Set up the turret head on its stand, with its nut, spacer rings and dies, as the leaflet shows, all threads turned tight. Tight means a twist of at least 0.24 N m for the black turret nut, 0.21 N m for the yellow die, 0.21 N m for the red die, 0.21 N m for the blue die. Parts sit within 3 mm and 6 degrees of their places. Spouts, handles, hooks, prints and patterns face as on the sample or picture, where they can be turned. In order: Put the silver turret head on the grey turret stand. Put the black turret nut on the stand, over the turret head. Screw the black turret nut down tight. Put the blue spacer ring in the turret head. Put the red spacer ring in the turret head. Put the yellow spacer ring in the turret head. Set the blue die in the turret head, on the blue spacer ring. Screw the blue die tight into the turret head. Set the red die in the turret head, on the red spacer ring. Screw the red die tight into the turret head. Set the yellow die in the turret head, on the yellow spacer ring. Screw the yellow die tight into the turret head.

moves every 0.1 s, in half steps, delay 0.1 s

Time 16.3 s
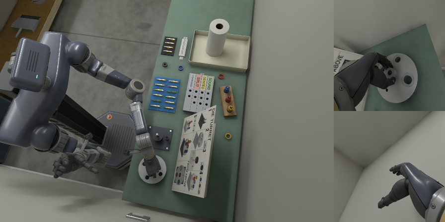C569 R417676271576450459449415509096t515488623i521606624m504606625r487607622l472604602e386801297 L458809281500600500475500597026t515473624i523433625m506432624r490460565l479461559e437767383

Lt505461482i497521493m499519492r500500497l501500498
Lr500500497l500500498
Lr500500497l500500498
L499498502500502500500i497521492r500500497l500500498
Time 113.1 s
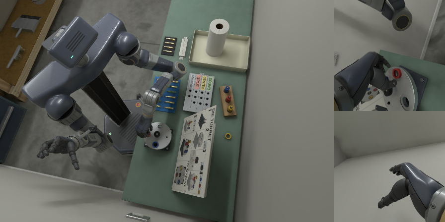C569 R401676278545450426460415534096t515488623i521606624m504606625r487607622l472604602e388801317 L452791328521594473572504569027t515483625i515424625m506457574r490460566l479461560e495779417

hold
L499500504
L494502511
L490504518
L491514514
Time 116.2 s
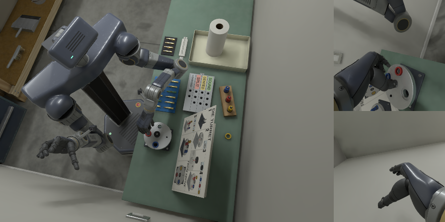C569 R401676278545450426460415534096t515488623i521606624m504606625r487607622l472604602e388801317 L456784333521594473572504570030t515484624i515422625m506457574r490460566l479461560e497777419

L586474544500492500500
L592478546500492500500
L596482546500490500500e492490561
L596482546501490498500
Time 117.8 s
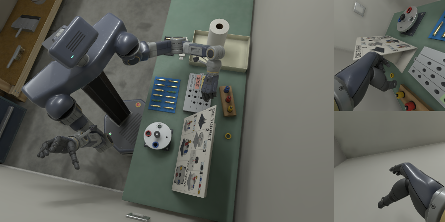C569 R402676278545450426460415534096t515488623i521606624m504606625r487607622l472604602e388801317 L541769373528594480549504587030t515484624i515422625m506457574r490460566l479461560e497763450

L586528470501490498500
L568542443501490498500e525486445
L546552423503490499500e519492443
L526556412501490498500
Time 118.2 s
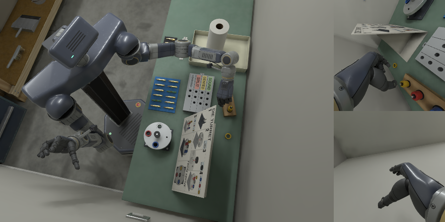C569 R402676278545450426460415534096t515488623i521606624m504606625r487607622l472604602e388801317 L560777365529594482542504590030t515484624i515422625m506457574r490460566l479461560e503758441

L515558408499490497500
L510558408501490498500
L508560408501490498500
L508562408498490499500
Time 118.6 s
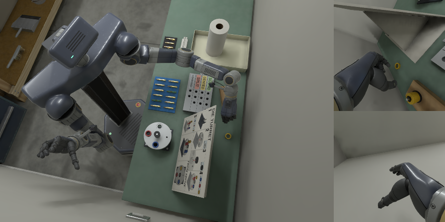C569 R402676278545450426460415534096t515488623i521606624m504606625r487607622l472604602e388801317 L564790346530594485536503593030t515484624i515422625m506457574r490460566l479461560e505760427

L508562416498490499500
L505560430499492497500
L501548454
L498534474501496498500
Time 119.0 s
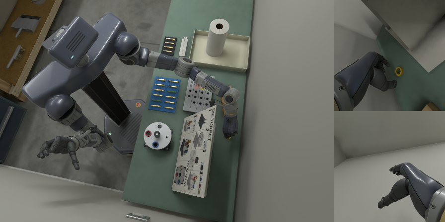C569 R402676278545450426460415534096t515488623i521606624m504606625r487607622l472604602e388801317 L567803329531594486530504595030t515484624i515422625m506457574r490460566l479461560e505761412

L498516489
hold
hold
hold
hold
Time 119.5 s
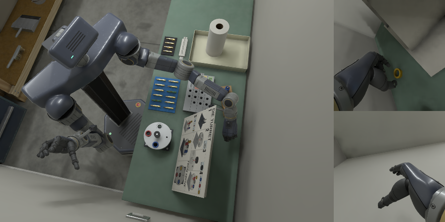C569 R402676278545450426460415534096t515488623i521606624m504606625r487607622l472604602e388801317 L567806327532594487529503596030t515484624i515422625m506457574r490460566l479461560e504762409

hold
L496496501
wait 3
L498512499t500496500i500503500
L498524499t500492499i500507499m500500498r500499498l500499498
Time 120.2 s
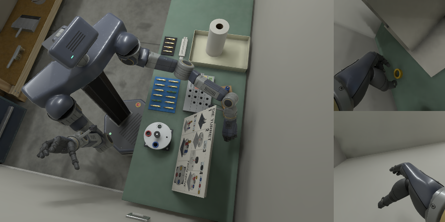C569 R402676278545450426460415534096t515488623i521606624m504606625r487607622l472604602e388801317 L567806327532594487529503596030t515484624i515422625m506457574r490460566l479461560e504762409

L496524501t500497500i500503500m500499500r500499500l501500500
L496522501t500498500i500503500r500500501e499502497
L497518501t500497500i500504500m500500501l500500501
L499512502
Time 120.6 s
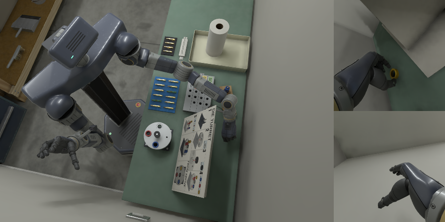C569 R402676278545450426460415534096t515488623i521606624m504606625r487607622l472604602e388801317 L567812327532594487529503596024t515480624i515426625m506456574r490460566l479461559e503763408

L497506501497500501500t500496500i500504500
L497506501499498502500i499504500
L497506501500500500500t501496500i500503500
L498506499500502500500t501499500i500501500
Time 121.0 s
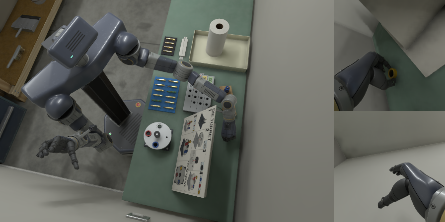C569 R401676278545450426460415534096t515488623i521606624m504606625r487607622l472604602e388801317 L567813327532594487528504596019t514477624i515430625m506457574r490460566l479461560e503764408

Lt502495499i501505499m500500499r500500498l500500499
Lt502492498i501508498m500500497r500500497l501500497
Lr500500497
Lt502491499m500500497r500500497l501500497
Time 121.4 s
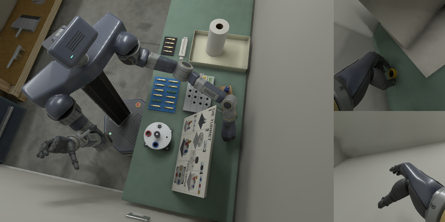C569 R401676278545450426460415534096t515488623i521606624m504606625r487607622l472604602e388801317 L567813327532594487529504596018t514477624i516432625m506457573r490460565l479461558e503763407

L497502501t502492499m500500497r500500497
L497494501i500505499m500500497r500500497l500500498
L497482501t501493499i500504499m500500497r500500497l500500498
L497470501t501495500i500503500m500500497l500499498
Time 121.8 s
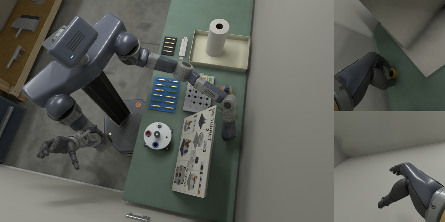C569 R402676278545450426460415534096t515488623i521606624m504606625r487607622l472604602e388801317 L567813327532594487529504596017t514477624i515432625m506457569r490460561l479461555e503763408

L497468503t500496500i500502500m500499498r500499499
L497478501i501503500m500499500r499498500l500499500
Lt500497499i501504499
Lm500500502r500499501l500500501
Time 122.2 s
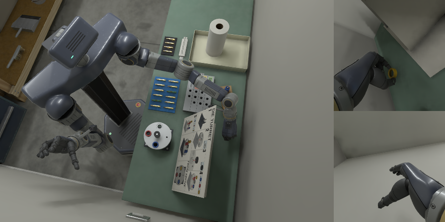C569 R401676278545450426460415534096t515488623i521606624m504606625r487607622l472604602e388801317 L567807327532594487529504596018t515476624i515431626m506456566r490459559l479460554e504762409

hold
L497496503
L490490518500502500500
L484482535500506500500
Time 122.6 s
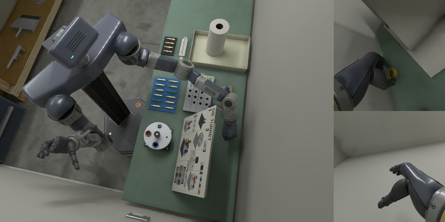C569 R402676278545450426460415534096t515488623i521606624m504606625r487607622l472604602e388801317 L567807327531594487529504596018t515477624i516431625m506456568r490458560l478459554e504762409

L478470558500514500500
L472458577500522500500
L466452586500526500500e500500568
L464450591500528500500e498494567
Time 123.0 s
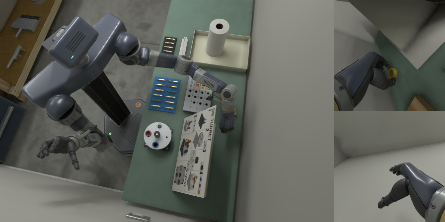C569 R402676278545450426460415534096t515488623i521606624m504606625r487607622l472604602e388801317 L563801338530594483538504592018t515477624i516431625m506456568r490458560l478459554e504765420

L464450593500530500500e496492560
L463450591501530503500
L459448589501528503500t499495499i500504499
L454448586500528500500i500505499m500500499
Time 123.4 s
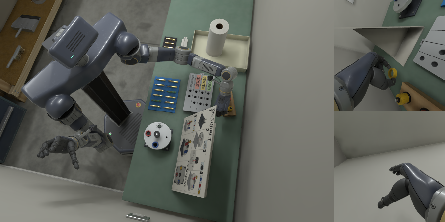C569 R402676278545450426460415534096t515488623i521606624m504606625r487607622l472604602e388801317 L555790358526594477557504582018t515477624i516431625m506456568r490458560l478459554e502764435

L439452574500530500500r500500499l500500499
L421458558501530503500e483502543
L407468530501528503500e484504535
L398478501502528501500e485500531
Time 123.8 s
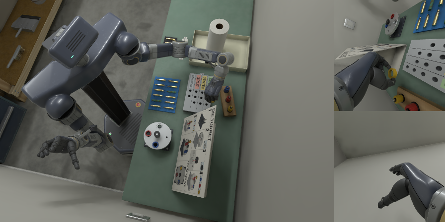C569 R402676278545450426460415534096t515488623i521606624m504606625r487607622l472604602e388801317 L541780374521594472574504568018t514476624i515431625m506456567r490458559l478459554e499764445

L395492474500528500500e493502514
L398500459499528502500e499512491
L401504449501530503500e505516474
L405508444501530503500i501504500e507514467
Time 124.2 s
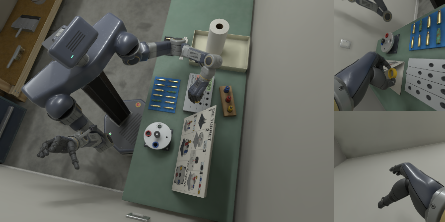C569 R402676278545450426460415534096t515488623i521606624m504606625r487607622l472604602e388801317 L519778370515594468586503551018t514476624i515432625m506456567r490459559l478460554e496766449

L405508444499528502500t501497500e509512463
L405508444499528502500m500500501r500500501l501500501e508512458
L406508447500528500500t500497500i500504499e511510451
L409510445498528499500t500496499e512506447
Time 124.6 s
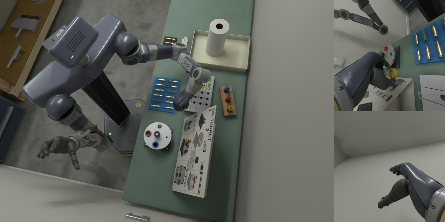C569 R402676278545450426460415534096t515488623i521606624m504606625r487607622l472604602e388801317 L498780357507594467595504531018t514477624i516432626m506456567r490459559l478460554e498769441

L409516445497528501500e509508444
L410522448499526502500e506508441
L420532456500526500500
L435540463498524499500
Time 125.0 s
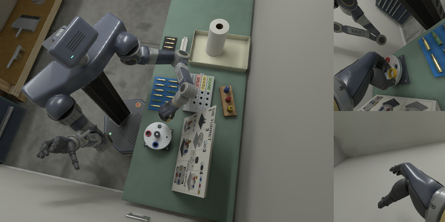C569 R402676278545450426460415534096t515488623i521606624m504606625r487607622l472604602e388801317 L478784345500594466599504510018t514477624i515431625m506456568r490459560l479460554e500770429

L459540478500516500500
L482530492500508500500
L496516499
L499504502
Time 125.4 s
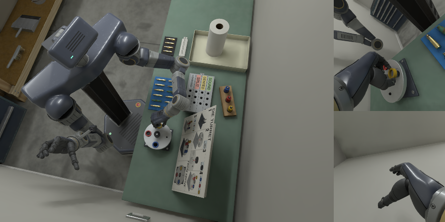C569 R401676278545450426460415534096t515488623i521606624m504606625r487607622l472604602e388801317 L468792339496594466600504497018t514476624i515431625m506456568r490459560l479460554e499774421

hold
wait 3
L499500502
hold
L499500502
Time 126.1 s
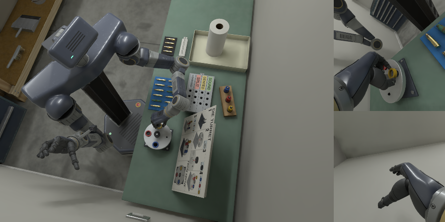C569 R402676278545450426460415534096t515488623i521606624m504606625r487607622l472604602e388801317 L469793339495594466600504497018t514476624i515431625m506456568r490459560l479460554e498774422

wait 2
L499502502
L497506501
L497508501
L497508501
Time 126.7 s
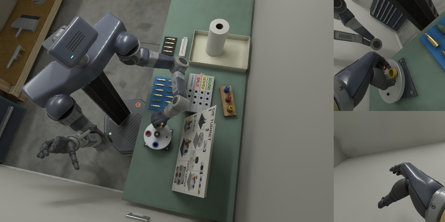C569 R402676278545450426460415534096t515488623i521606624m504606625r487607622l472604602e388801317 L469794339495594466600504497018t514476624i515431625m506456568r490459560l479460554e498775422

L499508502
L500506500
L500504500
hold
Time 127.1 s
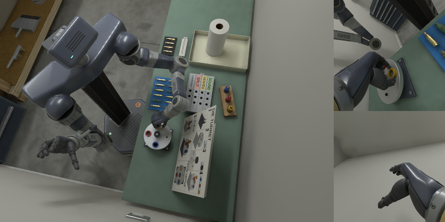C569 R401676278545450426460415534096t515488623i521606624m504606625r487607622l472604602e388801317 L469795339495594466600504497018t514476624i515431625m506456568r490459560l479460554e497776422

hold
L498502499
Li501505499
Lt501496500i501506499
L497502497m500500499r499500499l500500499
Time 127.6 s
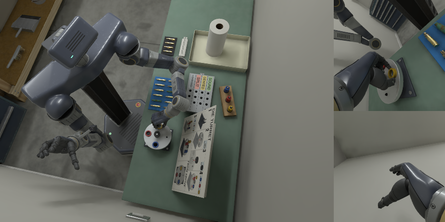C569 R402676278545450426460415534096t515488623i521606624m504606625r487607622l472604602e388801317 L469795340496594466600503497017t513476624i516431625m506456568r490459560l479460554e497776422

hold
hold
hold
Lt500497500i500503500
L498502499499498502500t501500500i500499500
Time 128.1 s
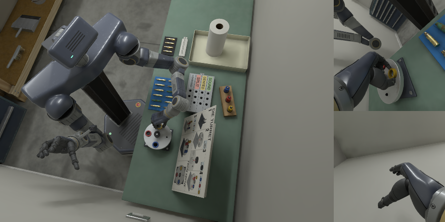C569 R401676278545450426460415534096t515488623i521606624m504606625r487607622l472604602e388801317 L469795339496594466600503497018t513476624i516432625m506456567r490459559l478459554e497775422

Lt500502500i500498500
L500502500500502500500t500503500i500497500
L499498502t500505500i500497500
L497492501i500497500e507490498
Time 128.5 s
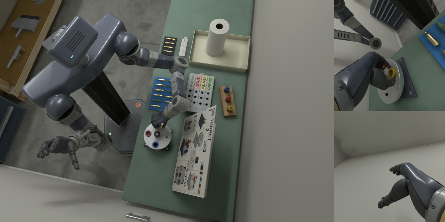C569 R401676278545450426460415534096t515488623i521606624m504606625r487607622l472604602e388801317 L469795339496594466600504497019t513477624i516429626m506456567r490459559l478459554e497776422

L497476501t501504500i500497500m500500501r500500501
L499462502t501501500m500500504r500500502l500500502
L497462501i500498500m500500505r500499503
L497470501t501500501m500500505r500499503
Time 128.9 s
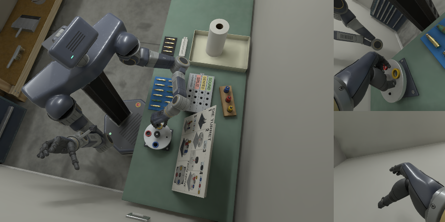C569 R402676278545450426460415534096t515488623i521606624m504606625r487607622l472604602e388801317 L469791339495594466600504497026t513482624i516426626m506456568r490459560l478460554e499773421

L497482501r500500502l500500502
Lt501500500m500500502r500500502
Ll500500502
Lm500500501r500500502
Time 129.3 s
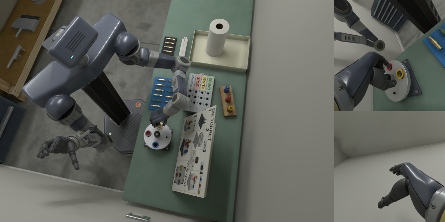C569 R402676278545450426460415534096t515488623i521606624m504606625r487607622l472604602e388801317 L469787339495594466600504497026t515482624i516424626m506456574r490458564l478460557e500771420

R497498501 Lr500501501
R497490501e499490502 L497490501r500501501e502486501
R497474501e499474502 L499474502r500501501l501501501e502470501
R497458503e503460497 L499458502e501460498
R497450503e508454490 L497450501e501456496
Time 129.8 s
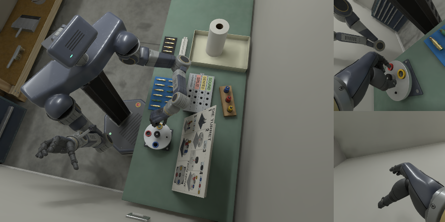C569 R402674278545450426460415534096t515488623i521606624m504606625r487607622l472604602e388798316 L469784339495594466600504497026t515482624i516424626m506456574r490459565l478460558e501768420

R497450501e508452490 L497450501l500501501e501456496
R497458501e501458498 L497458501e501458498
R497470501e490470516 L498470499e497464501
Re489486520 Le497480503
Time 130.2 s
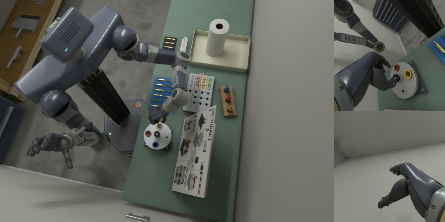C569 R402663278545450426460415534096t515488623i521606624m504606625r487607622l472604602e389788314 L469773339495594466600504497026t515482624i516424626m506456574r490460566l478461560e501758420

hold
hold
L499498502
hold
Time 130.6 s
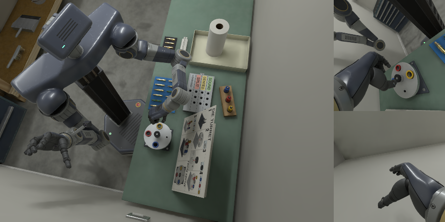C569 R401662278545450426460415534096t515488623i521606624m504606625r487607622l472604602e388786317 L468772339495594466600504497026t515482624i516424626m506456574r490460566l478461560e501756420

hold
Lt500503501i500496501m500500505
Lt500513502i502486502m499495523
Lt500523500i505480500m498472543
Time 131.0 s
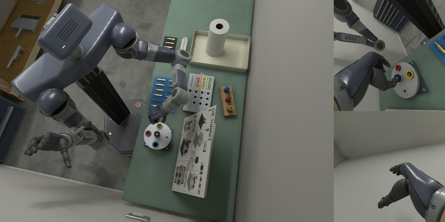C569 R402662278545450426460415534096t515488623i521606624m504606625r487607622l472604602e388786317 L469772339495594466600504497030t514484625i516422626m506457578r490460566l478461560e501756420

Lt501525498i506476497m499448542
Lt501518497i506483497m500446525
Lm502467506
Lt500503499m502484500
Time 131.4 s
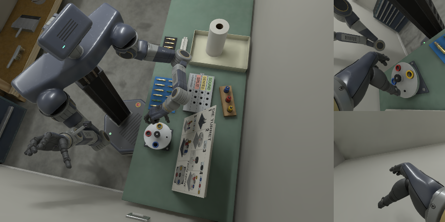C569 R402662278545450426460415534096t515488623i521606624m504606625r487607622l472604602e388786317 L469772339495594466600504497096t515511624i523395624m505403625r490460566l478461560e501756420

hold
hold
hold
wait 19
L506488506500498500500t500488501i500510501m500508500
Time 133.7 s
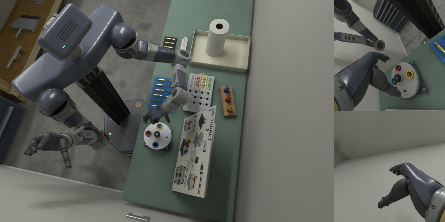C569 R402662278545450426460415534096t515488623i521606624m504606625r487607622l472604602e388786317 L469772339495594466600504497096t515512623i524394624m507394625r490460566l478461560e501756420

L519476513501492498500t500483501i500515501m500513500
L536472523502482494500t500485500i500513500m500513500
L553474535503474492500t500487500i500512500m500512500
L566478542501470490500t500486500i500513500m500512500
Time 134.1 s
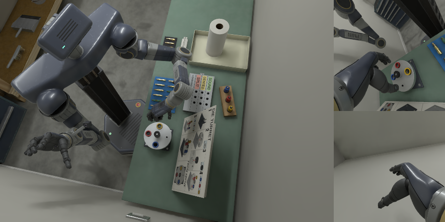C569 R402662278545450426460415534096t515488623i521606624m504606625r487607622l472604602e388786317 L475767343501594467600501506072t515495624i523409625m506407625r490460566l478461560e501754423

L574482544501466490500t500487500i500513500m500512500e498486556
L576484545503464492500t500495500i500510500m500512500e495486558
L576486545502464494500t500498500i500505500m500505500e493490552
L577490546502466494500t500498500m500505500e489494549
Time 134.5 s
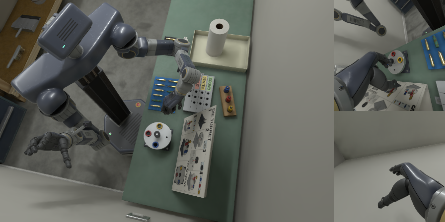C569 R402661278545450426460415534096t515488623i521606624m504606625r487607622l472604602e388786317 L492763353515594470595495532045t515483624i523424625m506422625r490460566l478461560e501752436

L579492546501466496500t500501500m500500501e487496544
L577496546501464498500t500493499i500504499m500504499r500500499l501499499e484498539
L577502546500464500500t500498500i500501500m500502500r500501500l501500500e486498535
L580506544501464503500t500493499i500503500m500505499r500500499l501500499
